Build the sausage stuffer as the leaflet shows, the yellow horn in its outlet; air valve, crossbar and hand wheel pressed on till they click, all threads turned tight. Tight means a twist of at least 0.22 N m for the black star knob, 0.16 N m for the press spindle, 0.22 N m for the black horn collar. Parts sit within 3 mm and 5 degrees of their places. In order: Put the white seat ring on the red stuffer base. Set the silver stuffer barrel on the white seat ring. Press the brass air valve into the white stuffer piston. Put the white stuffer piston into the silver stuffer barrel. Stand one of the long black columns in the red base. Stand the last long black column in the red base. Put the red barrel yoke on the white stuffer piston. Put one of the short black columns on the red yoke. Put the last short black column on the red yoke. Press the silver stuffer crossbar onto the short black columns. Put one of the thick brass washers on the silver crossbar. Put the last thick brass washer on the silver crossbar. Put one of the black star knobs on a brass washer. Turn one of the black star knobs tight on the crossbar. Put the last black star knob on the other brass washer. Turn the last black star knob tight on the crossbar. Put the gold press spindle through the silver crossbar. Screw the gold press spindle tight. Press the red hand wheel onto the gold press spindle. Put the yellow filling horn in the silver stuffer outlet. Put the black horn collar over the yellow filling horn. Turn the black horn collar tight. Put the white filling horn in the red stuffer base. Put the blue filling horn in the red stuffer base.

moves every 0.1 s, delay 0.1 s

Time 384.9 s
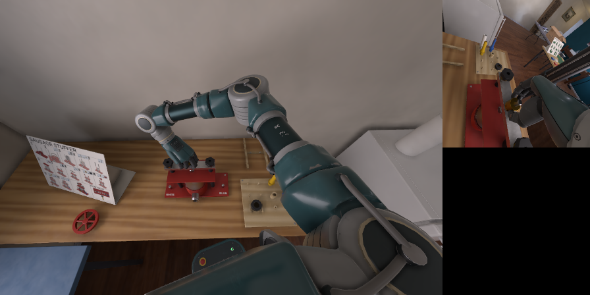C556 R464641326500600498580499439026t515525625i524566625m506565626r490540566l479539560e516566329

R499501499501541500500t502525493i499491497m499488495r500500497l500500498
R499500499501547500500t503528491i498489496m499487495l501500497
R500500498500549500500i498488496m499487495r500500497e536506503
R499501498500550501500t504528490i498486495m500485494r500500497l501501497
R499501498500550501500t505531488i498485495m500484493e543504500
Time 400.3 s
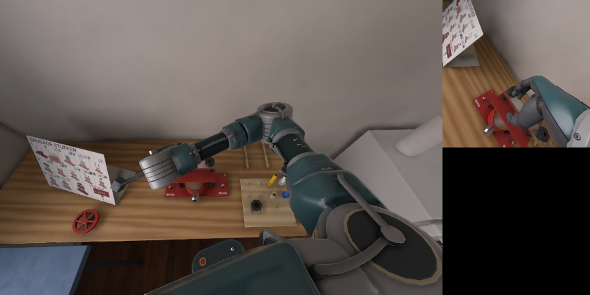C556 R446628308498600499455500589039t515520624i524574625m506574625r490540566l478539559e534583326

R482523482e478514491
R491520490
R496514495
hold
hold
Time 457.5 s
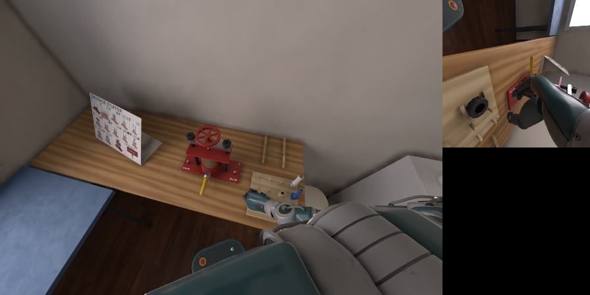C556 R535683306518571569403524501035t515521624i523571625m506572625r490540566l479539560e610587263

R500503506486489492500t500488500i500513500m500512500
R500504505485489492500t500486500i500514500m500513500
R501504504484489491500
R501502503484489491500
R501501503484489492500
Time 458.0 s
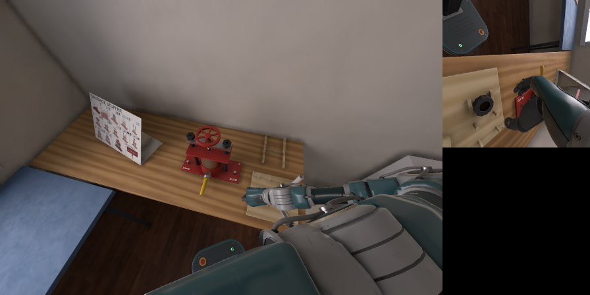C556 R535685308517583554409534476063t515508624i523586625m507586625r490540566l479539560e608581277

R502502503484488491500
R501502502481487490500
R501501502478485489500
R503501503477483488500
R505502502476482487500
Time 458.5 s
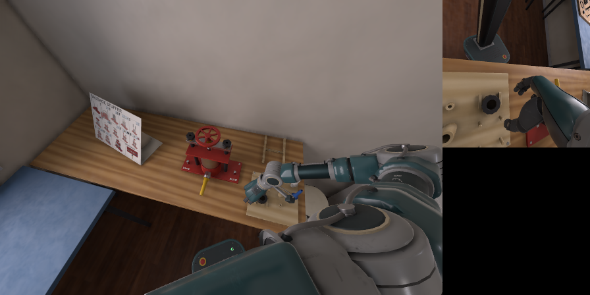C556 R537687309522593530426536443066t515506624i523587625m507587625r490540566l479539560e601581290

R507502502476483487500
R508502502476483487500
R510503502476483486500
R511504502477483486500
R509507501481485488500
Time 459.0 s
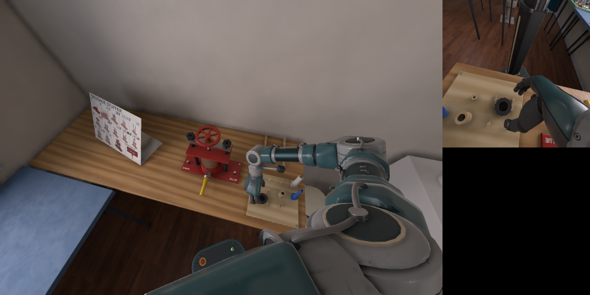C556 R542688310539592499458517411066t515506624i523587625m507587625r490540566l479539560e585591303

R507510501485489491500e466517512
R504512500491493494500e474513508
R501514499
R500511497
hold
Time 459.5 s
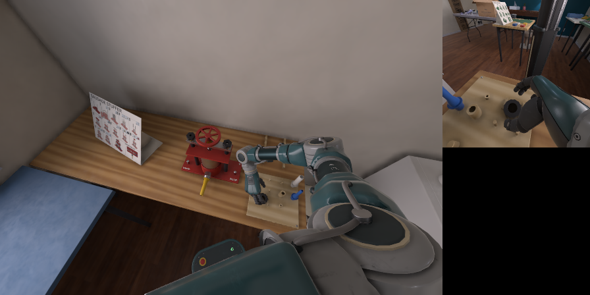C556 R547694310551585486476499403066t515506624i523587625m507587625r490540566l479539560e571599308

hold
hold
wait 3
R500499498
hold
hold
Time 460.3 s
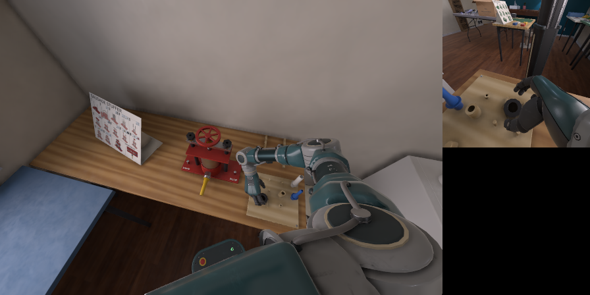C556 R547695310552585487476499403066t515506624i523587625m507587625r490540566l479539560e570599308

hold
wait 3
R500511497
R501521495500499499500
R501521495
R500516497t500504500i500497500m500497500
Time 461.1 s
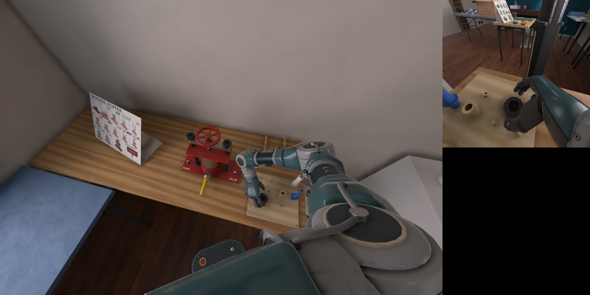C556 R547701309552584487476499403066t515506624i523587625m507587625r490540566l479539560e567602307

R499509499t500506500i500495500m500495500
Ri500495500
Rt500505500i500495500m500495500
Rt500504500i500495500m500495500
Rt500504500i500495500m500495500
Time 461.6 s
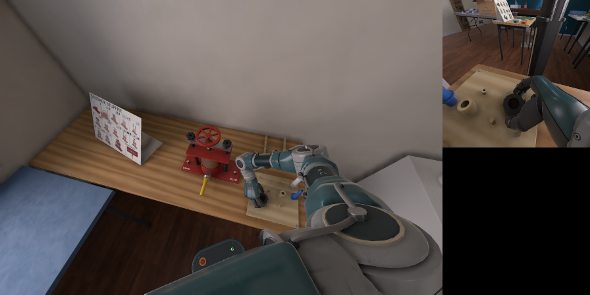C556 R547704309552584487476499403052t515513624i523581625m506580625r490540566l479539560e565605306

Rt500504500i500495500m500495500
Rt500504500i500495500m500495500
Rt500499500i500495500m500501500
Rt501510499m500496499r500500499l500500499
Rt501522496i499492498m500491497r500500497l500500497
R500497499t502531492i499488497m499486496l501500497
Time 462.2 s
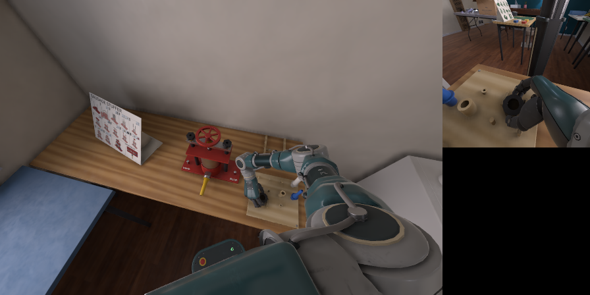C556 R547704309552584487476500403047t515515624i524576626m506577625r490540565l479539559e565605306

R500488498t502529493i499487497r500500497
R498477498t502529493i499485497m499485496r500500497l501501497
R493473494505501500500m500485496
R483474490511503499500r500500497
R469476483519504499500r500500497l500500498
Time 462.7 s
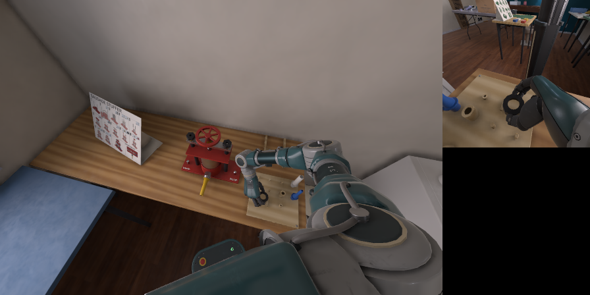C556 R545695307552585491475505403044t515517624i524575625m506576625r490540561l479540555e571600306

R456478479527505499500e509488502
R446484479530506499500r500501497l500500498
R439490483531507499500
R437496487531507499500
R436499490531507499500r499501499l500501499
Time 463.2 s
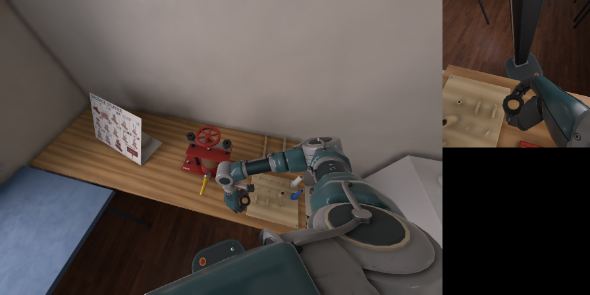C556 R518686300556578528466552421044t515517624i524575625m506576625r490541557l479540552e571598308

R435502491531507499500
R435505492531506499500
R437508493531506499500r500502499l500501499
R440512493531506499500
R446518495531506499500
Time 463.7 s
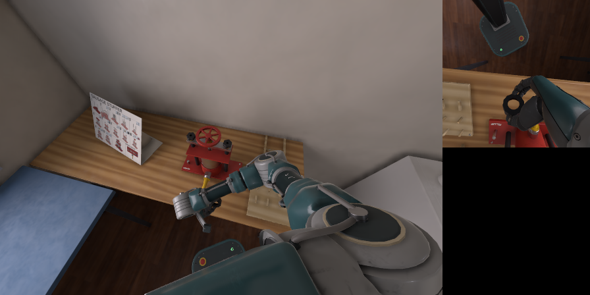C556 R482689297564549559460587472044t515517624i524575625m506576625r490543556l478541551e531616303

R454522497530505499500
R467521504524504499500
R480517510517503499500e469509471
R494510514510501500500e490508482
R503504514e505506493
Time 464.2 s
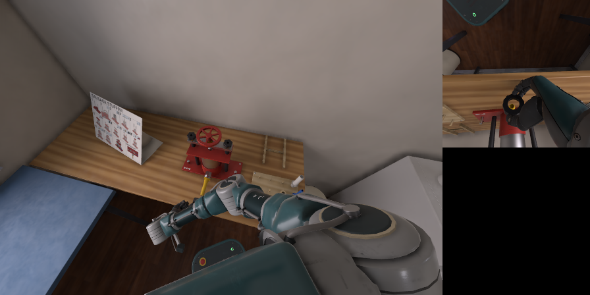C556 R467697300570523567461592509044t515517624i524575625m506576625r490543556l478542551e509621289

R505502510e507503500
hold
R501500500
hold
hold
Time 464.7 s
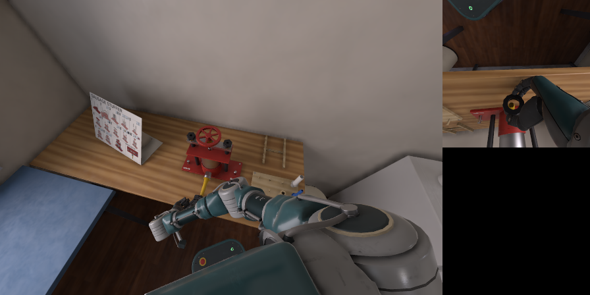C556 R467697303570523568461591510044t515517624i524575625m506576625r490543556l478542551e510623287

hold
hold
R501500499
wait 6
R501504497
R502508496501499499500e500505490
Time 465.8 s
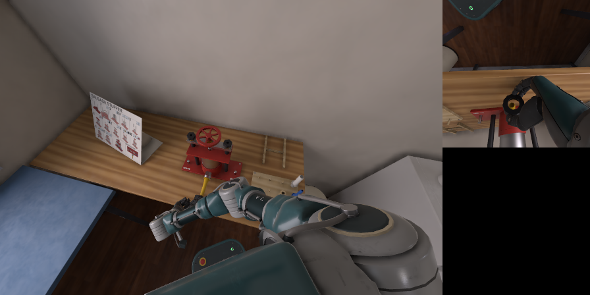C556 R468698303570523568461591510044t515517624i524575625m506576625r490543556l478542551e510623287

R501507498e502506490
R501503500e503504495
Rt503529492i497485497e502501499
hold
hold
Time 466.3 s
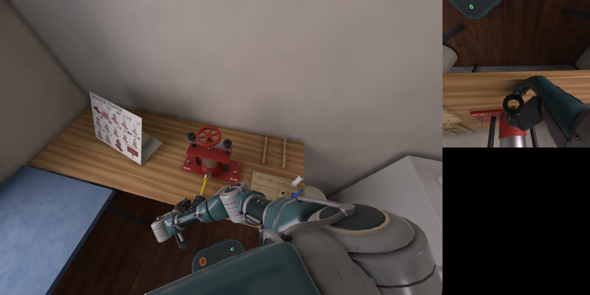C556 R468700303569522569461592510044t516517624i523576625m506576625r490543556l478542551e511625284

hold
hold
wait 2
R502499508498500500500e507501502
R505499518497500501500e513501505
R508500526498500501500t500529493e513499509
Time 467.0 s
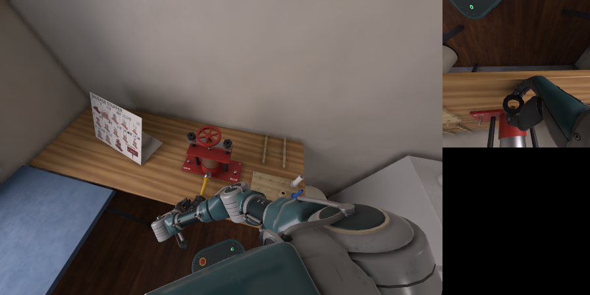C556 R469700305569522569461592509044t516517624i523576625m506576625r490543556l478542551e512625284

R509499529499500500500e509496513
R509498531
R507498530
R507498525
R505498519
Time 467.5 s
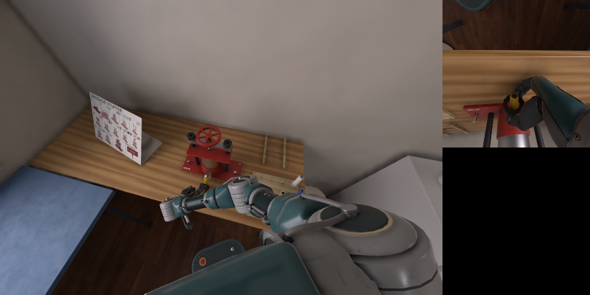C556 R473700322569524568461592507044t515517624i523576625m506576625r490543556l478542551e518623291

R503499510
R501500503
hold
hold
hold
hold
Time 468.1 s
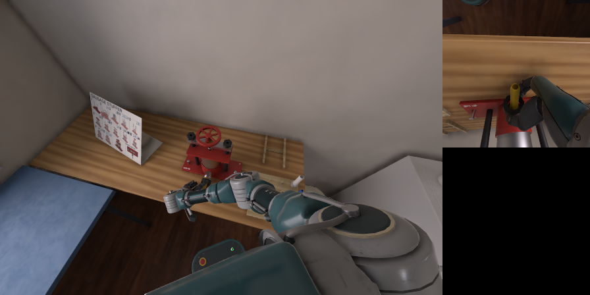C556 R475700326569524568461592507044t515517624i523575625m506576625r490543556l478542551e518622292

R499499498
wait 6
R499499500
R499499501
R499499502
R500499502
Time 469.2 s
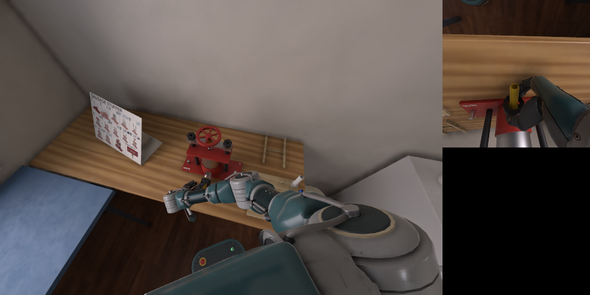C556 R474699326569524568461592507044t515517624i523575625m506576625r490543556l478542551e518622293

hold
hold
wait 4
R500500500501501500500
R501500501t500529492i499485497
R501500502501501499500
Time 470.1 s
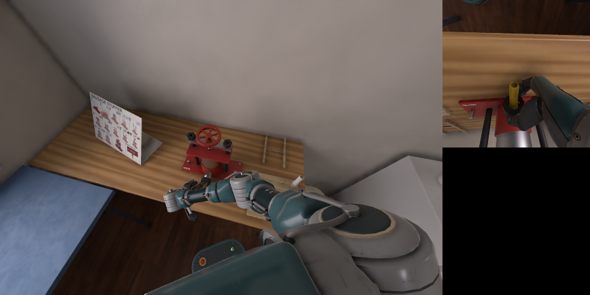C556 R474699327569524568461592508044t515517624i523575625m506576625r490543556l478542551e518622293

R501500503
R500499503501500500500
R500499503
hold
R500499501
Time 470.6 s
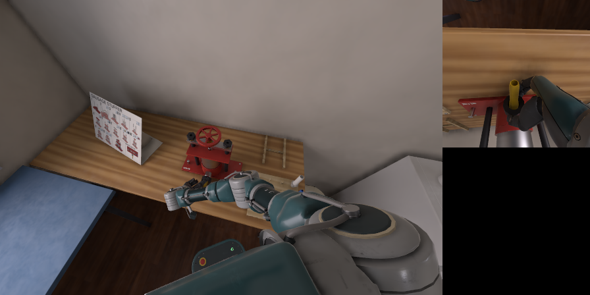C556 R475699329570523568461592509044t513517624i523575625m506576625r490543556l478542551e518622293

hold
Rt503529493m501486496
R500500499
hold
hold
R500499499
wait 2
R500499499501500502500
R501499499503500513500t503526494i498487498m499487497
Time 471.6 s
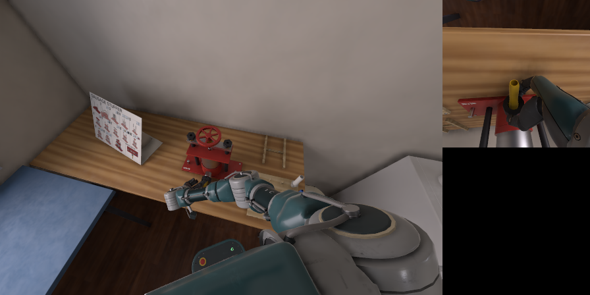C556 R475699329570523568461592509044t514517624i523575625m507576625r490543556l478542551e518622293

R501498500507500525500t503524495i498488498m499488498
R503498499510500538500t503523495i498489498m500490498
R504498499512500547500t503522496i499490498
R505499499513500549500t503521496m500491498
R505500498514500548500t503520496i499491498m500492498
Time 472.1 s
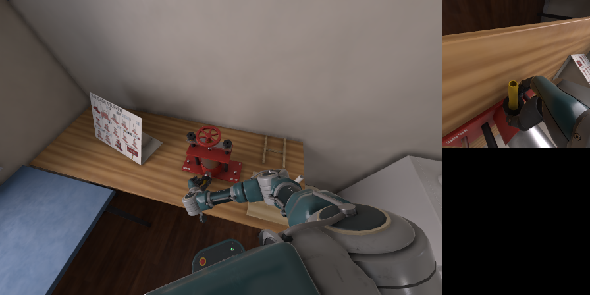C556 R475698329548549573416549523044t514516624i523575625m507575625r490543556l478542551e541622295

R505501498513499546500e539503481
R505502498512499543500t504520497i498492499e525503482
R504503497511499541500e511506483
R503503497511499541500e497509485
R503503497510499541500
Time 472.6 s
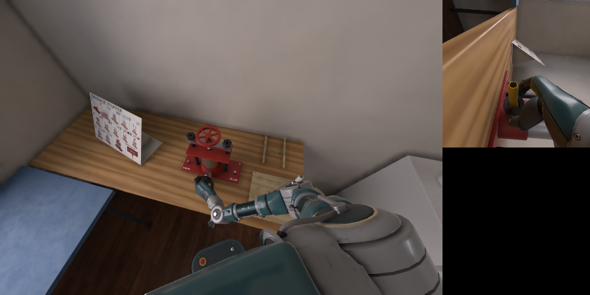C556 R476698330505553585409467526045t513516624i523576625m507576625r490543556l478542551e558624286

R501503497509499537500t505519497
R500503497508499532500t504515498i499492499m500492499
R499502497506500520500t501506500i500497500m500497500
R498501497502500508500t500499500i500501500m500501500
Rt500499500
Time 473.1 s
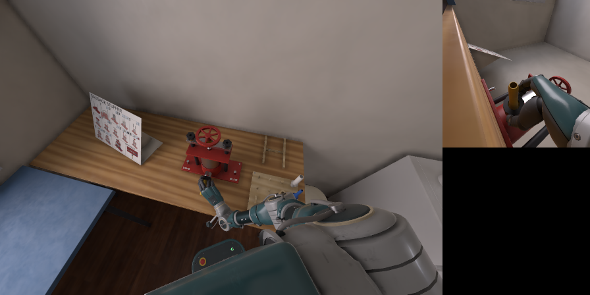C556 R476699329481536591440422518046t513516625i523576626m506577626r490543556l478542551e546631278

Rt501499500i500502500m500502500
Rt501498500i500503500m500502500
Rt501496500i500505500m500505500r500499501l500500501
Rt502496500r500498504l500499504
R500499499499500494500t501498500m500502500l500499503
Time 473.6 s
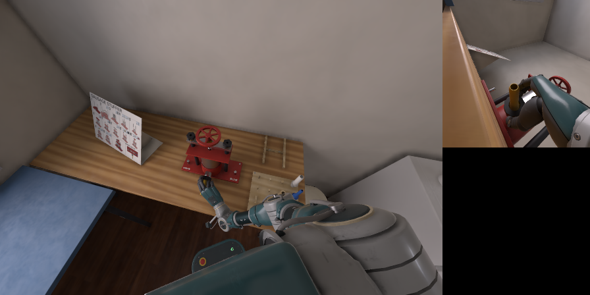C556 R476699329481537591440422519054t513512624i523580626m507581626r490542556l478541551e545631277

R499499500496501482500t501500500i501501500r500498507l501498505
R498499501493501471500r500499505l501500503
R497499500491500464500r500500504l500500503e529485515
R497498500490500460500r500500502l500500502
R496498501489500460500r500500502e508491513
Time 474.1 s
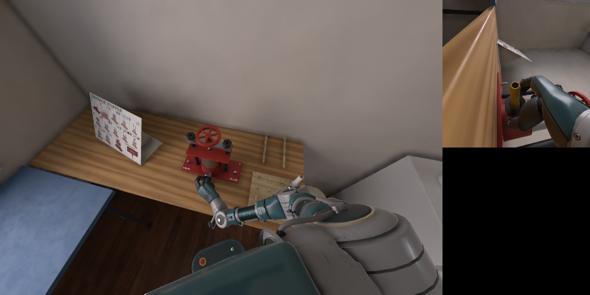C556 R476699329506553585410467527056t515511624i524582626m506582626r490540564l478540557e557626283

R495498500489500461500e495494515
R495499500489500459500l501500501e482497517
R495501500488499455500r500500501e467498518
R496501500487499452500e453498517
R496501500487500450500l500499501e440499512
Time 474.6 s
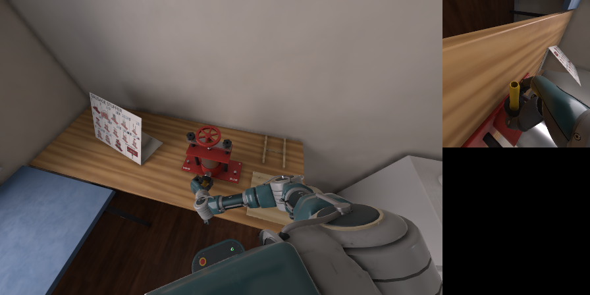C556 R475699329546549574414546523056t515511624i524582626m506582626r490540566l479540559e545624292

R496502499487501451500t500504500i500496500m500496500e433499505
R497501499489501458500t500505500i500495500m500494500
R499500499492501469500i500495500
R501500499496501484500t500499500i500495500m500494500
Ri500494500m500494500
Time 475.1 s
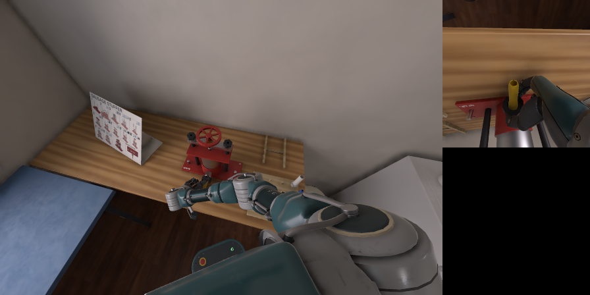C556 R475699329570523568461591509048t515514625i524577626m506577626r490540566l479539560e519623292

Rt500502499i500498499m500498499
R501499499501500503500t501510499i499496499m500496498r500500498l500501499
R502498499504500515500t501516498i499493498m500493497r500500497l501500497
R503498499508500528500t501517498i499491499m500491498
R504498498511500540500t501518498i499490499m499490498r500500497l501501497
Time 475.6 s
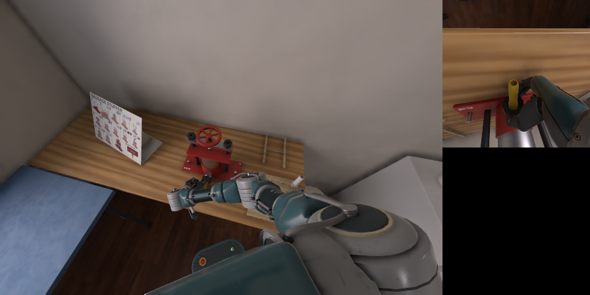C556 R475699329564533569442580515046t515515624i524576625m507576625r490540564l479539557e529623293

R504499498513500547500r500500497l501501497
R505499498513500549500
R506500498513500548500t503518497r500500497l500500498e550500484
R505501498512499545500e536501482
R505502498511499541500t504518497r500501497l500500498e523503482
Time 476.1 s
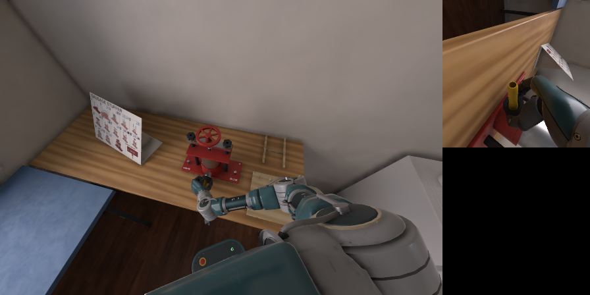C556 R475698330524556579404503527045t513515624i524575626m506575626r490540560l479540554e556624287

R505503498511499539500e509506484
R504504497511499539500e495508487
R503504497510499539500r499501498l500501499
R502504497509499536500
R501503497508499532500t504514499i499493499m500492498r500501499
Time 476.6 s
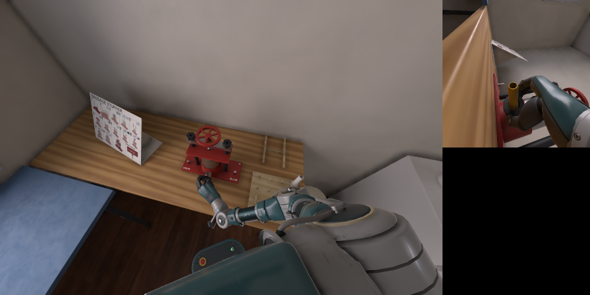C556 R476698330488544589427435522045t513516624i523575626m506576626r490541557l479541552e552629280

R500502497506499520500t501505500i500497500m500497500r500500501
Rt500499500i500501500m500501500r501499501l500499501
Rt500499500
Rt500498500i500502500m500502500
Ri500502500m500502500
Rt501496500i500506500m500506500r500500501
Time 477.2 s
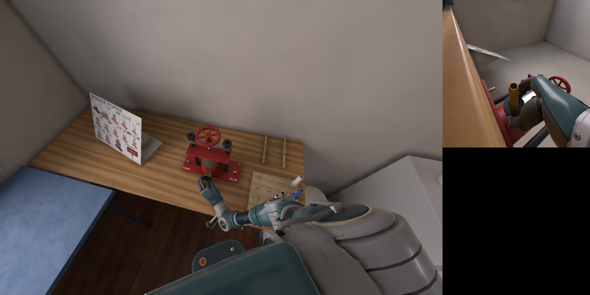C556 R476699329481536591440422518049t513513624i523577626m506578626r491541558l478540553e545631276

Rt501497500m500505500r499499502l501499502
R499500499499500495500t502498500i500503500r499501505l501498503
R499500500496500483500t501500500m501500499r499500504l500499505
R499499501493501472500t501501500r500500503l500500504
R498498501491501465500r500499503e531487513
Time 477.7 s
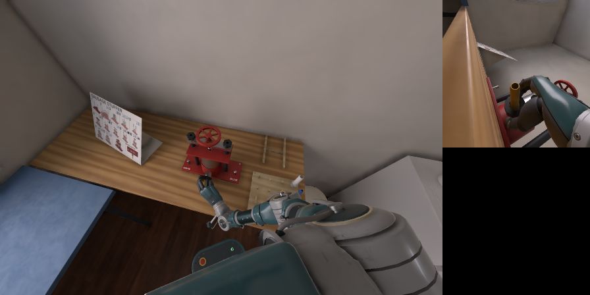C556 R476699329488543590427435522057t514511624i523582626m506583626r490541562l479538557e550630278

R496498500490500462500r500500502l501500502
R495498500490500461500r500500502e510492510
R495498499490499461500r500500502l500500501e497495512
R495499500489499460500e485496516
R496500501488500457500e470498519
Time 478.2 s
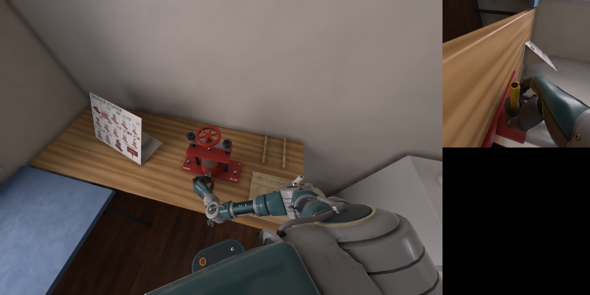C556 R475699330523556580404501527056t514511624i523582626m507582625r490540566l479539559e558625284

R496501500488500453500e456499519
R496502500487500450500
R496502500487501450500t500503500i500498499m500497500
R497501499488501457500t500505500i500496499m500495500
R498500498491501466500t501500500i500495500
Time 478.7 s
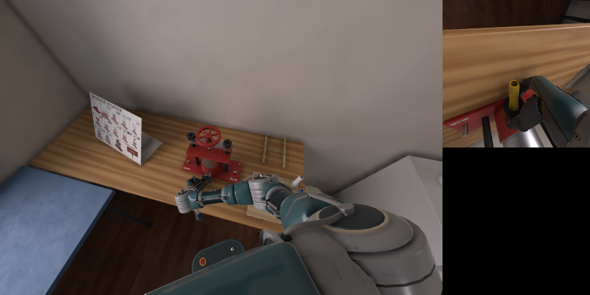C556 R475699330563534570441579515054t515512624i523581625m507581625r490540566l478539559e533625291

R500500498495500481500t500499500i500495500m500495500
R501500499498500493500i500495500m500495500
Ri500495500m500495500
R502499500501501502500t500504500i500499500m500499500
R502498499504501513500t501511499i500496500m500496499r500501498l501501498
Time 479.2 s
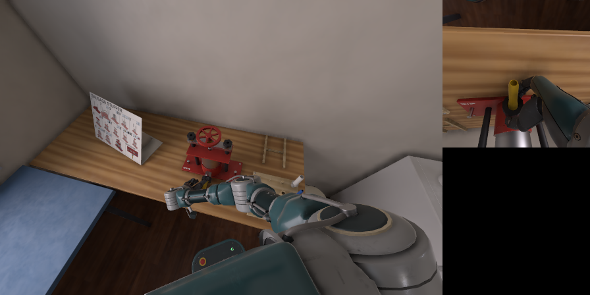C556 R475699329569523568461592508049t515512624i524575625m506576625r490540566l478539559e519624290

R503498499508501526500t501518498i499493499m500493498r500500497
R504498499511500538500t501517498i499492499m499492498l501501497
R505499499512500546500t502518497i499490498m499490497r500500497
R506499499513500549500r500500497l500500498e563498492
R506500499514500549500r500500497l500500498e553499485
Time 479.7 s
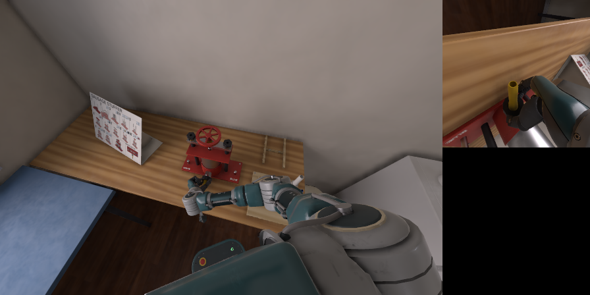C556 R475698330548549573416549523044t514515624i523574625m506575625r490540562l479540556e541625291

R506501498513500545500r500500497l500500498e540501481
R505502498511499542500e526503481
R505503498511499540500t504518497r500501497l500501498e512504484
R505504497511499539500e498506487
R504504497510499539500
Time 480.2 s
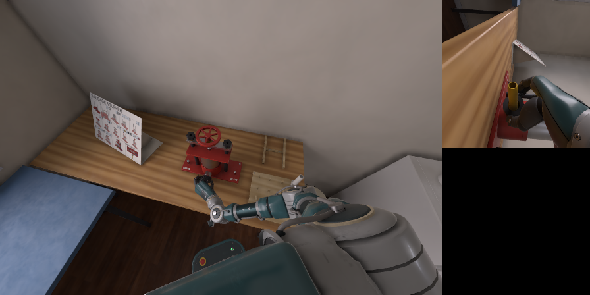C556 R475698330506553584409468527044t514516624i524574625m506576625r490540559l479540553e559626282

R503504497509499537500m500490498r500501498l500501498
R502504497509499533500t503515498i499492499m500491499
R500503497506499522500t501507499i500496499m500496499r500501500l500500499
R499502498502499510500t500499500i500499500m500500499r500499501l500499501
Rt500499500i500501500m500501499
